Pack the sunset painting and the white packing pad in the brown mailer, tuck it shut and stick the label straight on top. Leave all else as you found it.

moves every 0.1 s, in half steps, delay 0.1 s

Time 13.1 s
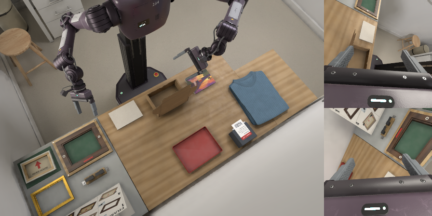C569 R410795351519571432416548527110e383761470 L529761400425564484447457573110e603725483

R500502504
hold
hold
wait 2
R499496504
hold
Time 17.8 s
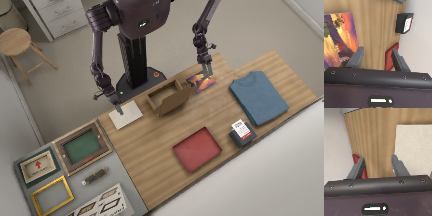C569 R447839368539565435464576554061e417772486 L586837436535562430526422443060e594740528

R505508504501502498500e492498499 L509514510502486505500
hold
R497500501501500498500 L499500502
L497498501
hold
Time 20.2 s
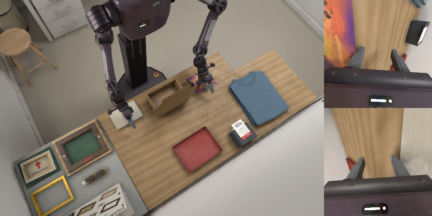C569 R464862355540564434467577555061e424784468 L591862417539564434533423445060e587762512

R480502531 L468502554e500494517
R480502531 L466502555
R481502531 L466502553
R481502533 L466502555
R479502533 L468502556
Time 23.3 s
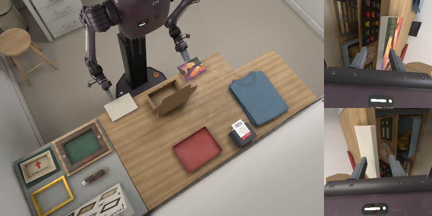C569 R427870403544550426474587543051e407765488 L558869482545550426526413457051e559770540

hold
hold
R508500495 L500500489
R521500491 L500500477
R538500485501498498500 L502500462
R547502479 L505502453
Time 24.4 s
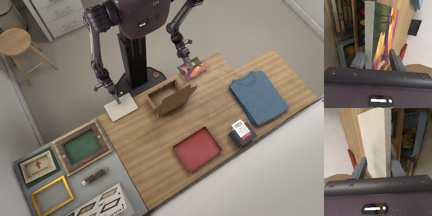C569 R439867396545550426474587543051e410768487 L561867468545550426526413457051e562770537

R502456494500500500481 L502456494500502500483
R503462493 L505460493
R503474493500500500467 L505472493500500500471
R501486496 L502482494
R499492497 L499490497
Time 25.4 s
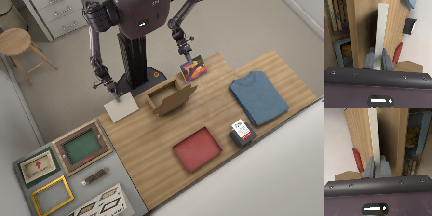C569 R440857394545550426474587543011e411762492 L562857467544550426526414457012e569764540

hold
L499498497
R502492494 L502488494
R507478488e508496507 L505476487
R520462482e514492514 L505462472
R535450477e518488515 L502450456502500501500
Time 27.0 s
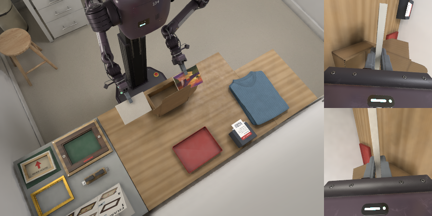C569 R462834384544555428471584546011e413759496 L545834431543557430529418451011e565774530

L420496441503500503500e403550473
R499498502 L420498446504502501500e393540478
L423498449504502501500e403532469
L432498454503500503500e412522466
L452498464e428510481
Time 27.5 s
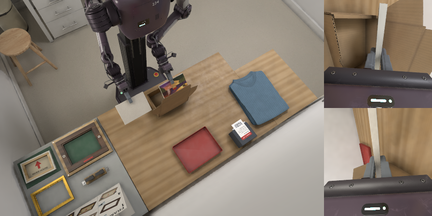C569 R461834384544554428471584546011e413759496 L524834415542560432531420448011e538787521

L471498480
L488498493
L496498499500500500500
hold
L501500503
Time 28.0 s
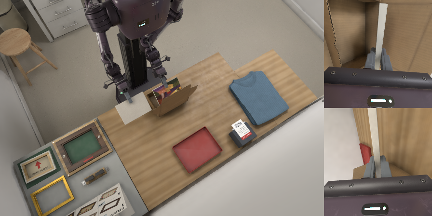C569 R461834384544554428472584546011e413759496 L516833409541561433532421447011e528788517

hold
hold
L501498503
R501498503 L500498504
L500500504
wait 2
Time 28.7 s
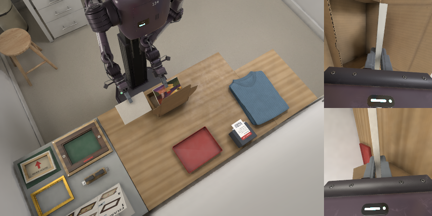C569 R462834384544554428471584546011e413758497 L516833410541562433532421447011e528788518

hold
L503518497502500501500
L505540491505500504500
L507560488507500505500
L510572487509500505505
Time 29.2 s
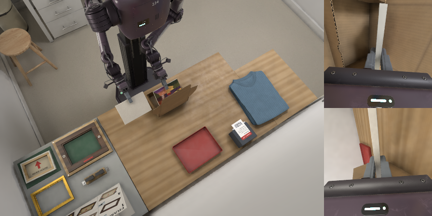C569 R461834384544554428472584546011e413758497 L517840408540564434533423445011e528788517

L505562491
L503540497501502503530
L501518503
L501506503502500501540
L501502498509500505527
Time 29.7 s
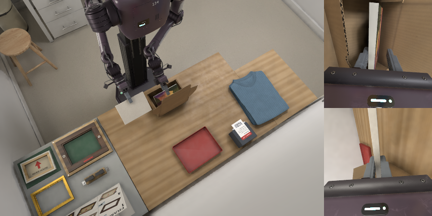C569 R462834384544555428472584546011e413758497 L518852407538567436535426443039e529789514

L505500493517500511531
L506500490525500514500
L508500490530500516517
L508504490530500518500
L505508493528500517506
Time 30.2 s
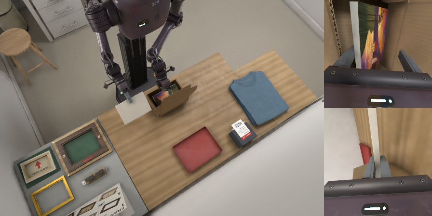C569 R462834384544554428472584546011e413758497 L520853404529583452543444429097e528790510

L503512497526500516500
L500518500526500516500
L500524500525500514500
L499526502521500512504
L499526502517500511500
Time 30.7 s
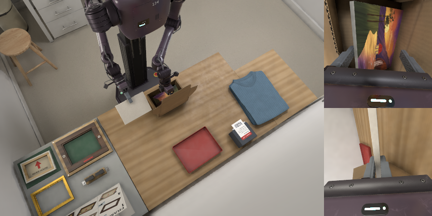C569 R462834384544555428471584546011e413758497 L520858403516596475549470418108e525791501

L499526504515500510500
L500524504512500507500
L501520503509500505500
L499514502507500505500
L499510502505500504500
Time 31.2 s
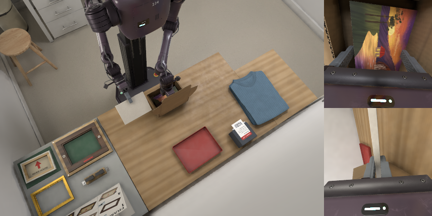C569 R462834384544555429471584546011e413758497 L520865404508599487551485416108e521791496

L501506503
L499498504502500501500
L498482506
L498464506502500501500
L498442506
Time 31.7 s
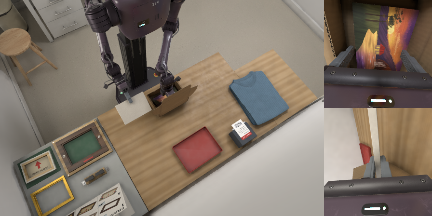C569 R462834384544555429472584546011e413758497 L519863404506599490551488415107e521791495

L499422508500500500497
L509420516499504497500
R503498503 L523428524496512494488
R510498508e497498501 L542448529492522493500
R523498513e495496502 L559466536491528490485
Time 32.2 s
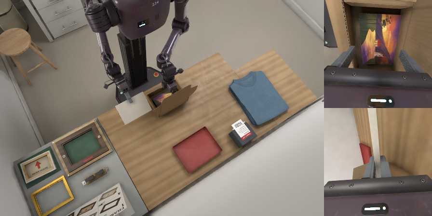C569 R462834384544555429472584546011e413758497 L523844408509599487545484412096e537791497

R543496523502500501500e489494500 L566476540490532487500
R559496531504500501500e485494499 L567478539490532487492
R567496537e487500495 L567478539490532487500
R573496539504500501500e503504499 L565476536488532487491
R573496539e510508497 L564476535489532485500
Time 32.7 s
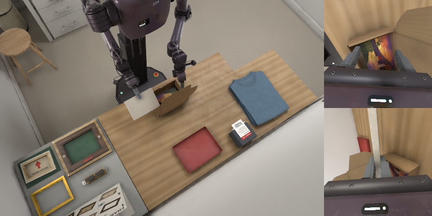C569 R477834391543556430471583548011e411758496 L541837418513596474514472405072e541788517

R574496537504500501500e504516489 L564476533489532485491
R574498537e502524484 L566476534488532487500e354470538
R568498535503500503500e506526483 L562478535488530487500
R539498521e506516490 L537488525493518491500e423480498
Le511496515
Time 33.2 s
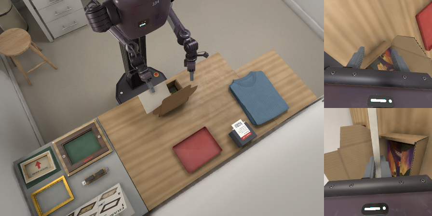C569 R496833401542559431469580551011e413762493 L558831428515590460483462409061e508780529

R503498499 Le543502521
R502498501 L504498501500500500492e542502518
R525498512e505512491 L522490511498510495500e494500498
R554498527502500501500e512526481 L543482523493522491500e433500461
R544498524e501532470 L532488523494518493500e435500458
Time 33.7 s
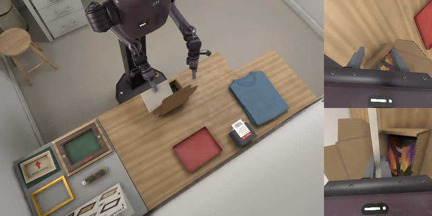C569 R501832404542560432469580551011e413764492 L563829430515589457475461411057e512780533

R515500510e481530460
Re468530455
Re471528452
R509498505e487524461 L502496501498502499497
R536498518502500501500 L512494507497506497500
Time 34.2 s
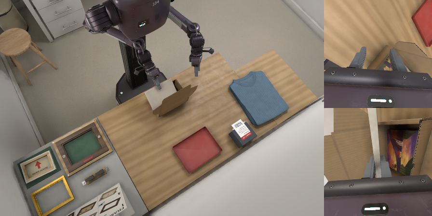C569 R505832406542560432469580552011e409772481 L565828432515588454469460414050e504780527

R552498527 L515496510497508497500
R543496521502500501500 L510498508
R525498514 Le492504488
R509498505
hold
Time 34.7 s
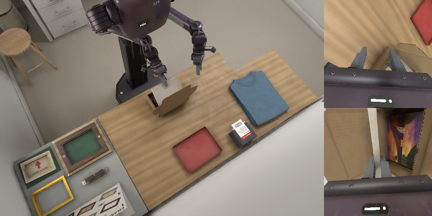C569 R516832411541562433468579553011e417775481 L568828434514587452466459416050e502781523

hold
hold
hold
hold
R497500501 L496498499
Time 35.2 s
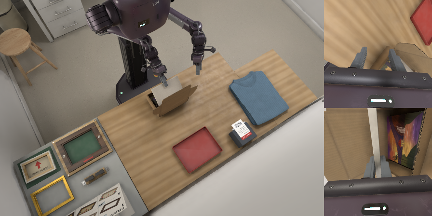C569 R515832411541562433468579553011e417776481 L568828433514587452465459416050e502781523

hold
hold
R498500499
hold
R498500499
R500516494504500501500
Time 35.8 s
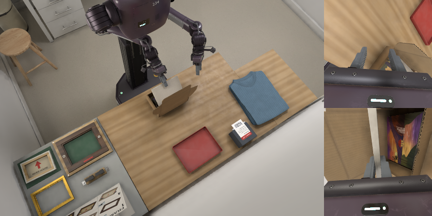C569 R515832411541562433468579553011e417776481 L568827433514587452465459416050e502781523

R505538487507500505500
R508554484507500505500
R507564481507500505510
R502552488506500502504
R499530497502500501539
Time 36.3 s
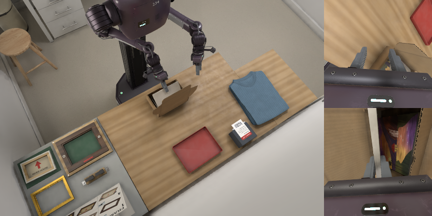C569 R517845407539567436465574557011e422779477 L568828433514587452465459416050e502781523

R497512501502500501500
R499502502504500501540
R501500498510500506540e510504491
R502502494519500512540e515512478
R501500496515500510538e505518470
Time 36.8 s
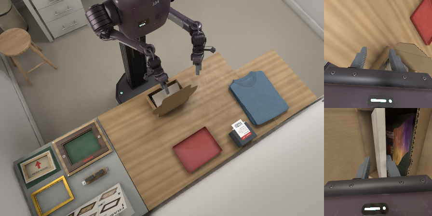C569 R517848406536572441463569562042e424780475 L568827433514587452465459416050e502780523

Re492518465
R498500499502500501526e486516465 L497498501
R497502497509500505500e502512473
R500506496521500512510
R504510495528500515500
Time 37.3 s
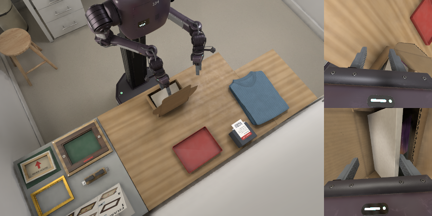C569 R517849406532578447459562567090e424785467 L568827433514587452465459416050e502780524

R501516496528500517500e543512478
R501520498526500516500e534516462
R499524497525500514505e529516453
R498526499521500512500e526510461
R497528501519500512500e523508468
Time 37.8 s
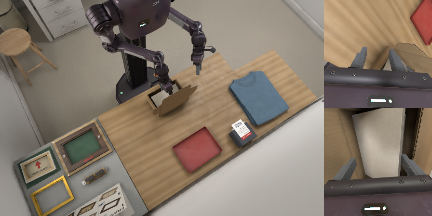C569 R519854404518594470451535580102e434788459 L568828433514587452465459416050e502780524

R497526501518500509500e519506473
R498524499514500508500e515504478
R498520499509500505500e511502483
R499516497507500505504e508502486
R498512499507500503500e509502488
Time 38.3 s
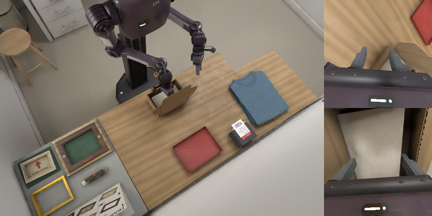C569 R519861404509598484449519584102e439790452 L568828433514587452465459416050e502780524

R499506497507500503506e510500491
R500494500505500504500e508500490
R499482502503500503500e503502486
R496460505
R493434506502500501495
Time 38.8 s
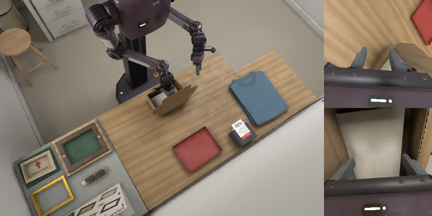C569 R519860404506599490448512585108e441790448 L568828433514587452465459416050e502780524

R490426505500496500500
R484432502496488499484
R477450498494480500500
R473472492493470502475
R471484487491466501500
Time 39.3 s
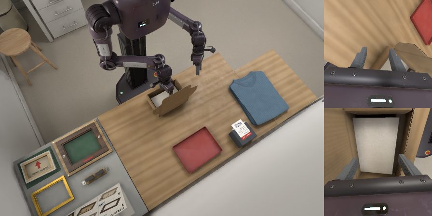C569 R515843404508599487439515578085e432791430 L568828433514587452465459416050e502780524

R470486488489464500490
R471486487489464500500
R471486487489464500492
R472484485489466500500
R472484483489466500495
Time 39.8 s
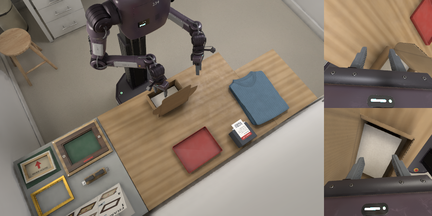C569 R507839400513597481416521550063e419789430 L568828433514587452465459416050e502780524

R473486485489464500500
R473484485487464499497
R474484484487466499500 L497498501501504498500
R477484482489466500500e482492557 L498496499501510496497
R479484483489466500500 L498494495502518494500
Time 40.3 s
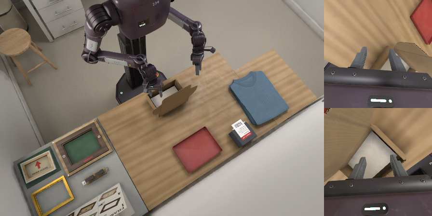C569 R500835395520595476405525516055e408787439 L567827433514587452463460416050e502780524

R479484483489466500495 L494494493503526493500
R477482481489464500500 L493492491502530490500
R477482482490466498497e505486575 L493490491502534488500e521516480
R477482482490466498500e512484569 L491488490502534488500
R477484482489464500500e530488565 L491490490504534489496
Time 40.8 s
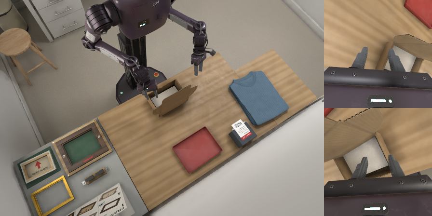C569 R494830390529592475405525481047e407783458 L566825430509587451438466429047e507784521

R477484482487464499500e550490564 L492490488504534489500
R478484485489466500500e566494556 L494490489502534490500e561514498
R484488492494476500500e546500524 L495494496501524492500e560508512
R496496500498490499497e504506491 L497498501501510498500
Re477508472 L496498500500502500500
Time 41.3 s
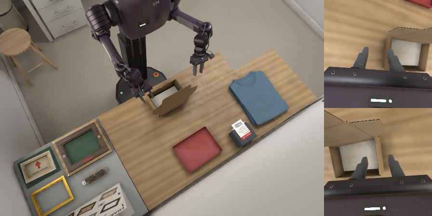C569 R489827386536590476414522454047e419781472 L565823428504588452418475448043e519787519

R497498501500500500500e469508464
R497500501e468508462
Re467506457
Re464504454
Re462502449
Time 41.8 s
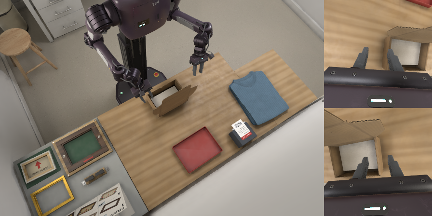C569 R488827386536590476414522454044e410783462 L564823428503588452418475448043e520787519

R499498502e460498444
Re458494441
R494496498498490499500e465492441 L496498499501510498500e528502506
R487490490494474500497 L495494492500524494497e568502518
R487486484492466499500e488498465 L496492488499532491500e592496523
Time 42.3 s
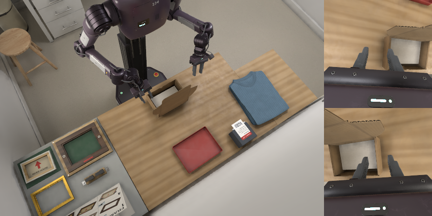C569 R488826385537590477417521448044e399782446 L564823427502588452415476453043e522787519

R491488486492464499500e487496463 L497492490499536491500e597490520
R493490484492464499500 L496492488498536493500e595484515
R498490484493464497500 L496494488498536495500e592478512
R501490485493464497500e483488449 L497494486496536494500e589472509
R503492486493464497500e476480435 L498494484495536496500e584468505
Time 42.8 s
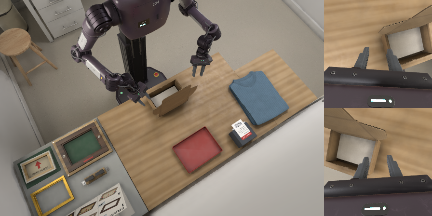C569 R486823380546587484440517422041e396781436 L563821423492587452403483485040e548784524

R508494486495464496500e477474431 L498496484494536498500e580466499
R510492487495464496500e483474433 L499496485494536498500e574464497
R510492487495464496497e487472435 L499496485493536495500e570462491
R508494486495464496500e490472436 L499496485493536497500e565460487
R508494486493464495500e496472438 L501494487494536498500e563460481
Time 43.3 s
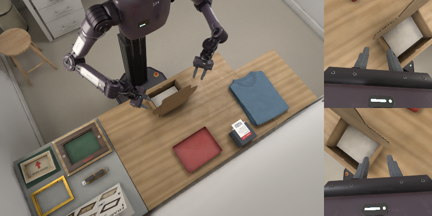C569 R489821376552585497472514405041e390774418 L563820418479585452403487520040e569774524

R509494488493464495500e501472442 L501494487494536498497e557462475
R509492488495464496500e505472442 L499496487494536498500e544470470
R508492486494464498500e508468441 L499496487494536498500e536474467
R508494486494464498500e511468444 L501496487493534495500e531480465
R507494488495464496500e515474450 L501496485493534495500e530480462
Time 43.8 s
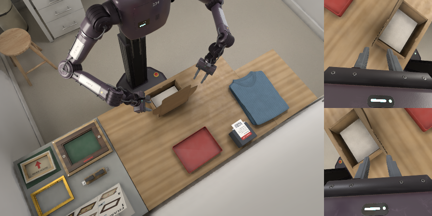C569 R491820371553584511507508401038e390765402 L564819414465584458415491553039e584764517

R507494488495464496500e519474452 L499496487494536498500e532474457
R505492487495464496500e523472451 L501494487494536498500e533472455
R505492487495466496500e526474454 L502496490495536496500e525476456
R507494488494466498500e529478460 L502496490495534496500e519480456
R505494491494472498500e527484468 L499496491496526499500e514484463
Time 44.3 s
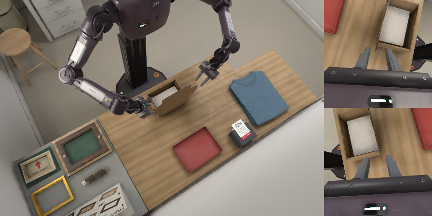C569 R494819367550583525541503409038e395757389 L564819410455583467438497579037e592757507

R502496494496482499500e519488479 L500498496498518499500e509490471
R500498500498490499500 L498496499498510499500
R497498501
hold
R499498502 L499500502
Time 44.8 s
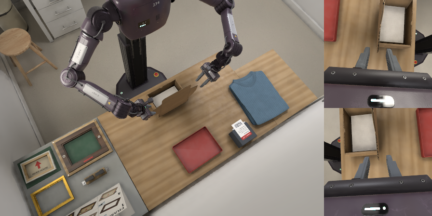C569 R494818366547583529552500415038e399754384 L564818408452583472448499586037e594754501

hold
hold
R506512507500500500497e507498494 L491512496e504498491
R515526512501500498484e510498491 L483526494498500499484e503498486
R519532512 L480532490e498506484
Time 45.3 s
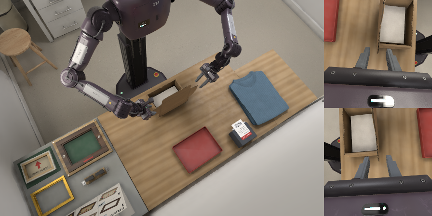C569 R496820367547583529552501415038e399754383 L563821407452583472448499586037e594754501

R518534514500500500480 L480532490500500500477e492514482
R515526512 L483524494
R510516508 L488516498
L494508500
hold
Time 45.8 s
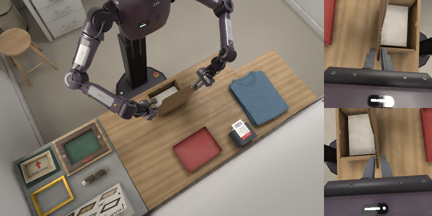C569 R500828369547583530552501415013e402757383 L559828405452583471448500586014e593757498

hold
R499498502498500499486 L499498502500500500486
hold
L499498502
hold
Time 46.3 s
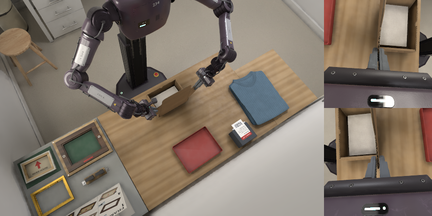C569 R500827369548583529552500415003e402757383 L559828405452583472448499586002e593757498

R499500504500502500500 L499498502500498500500
R499500504500506500500 L499498504500494500500
R498500506500512500500 L496498505500488500500
R497500507500522500500 L493498506500478500500
R498500512500530500500 L493498508500470500500
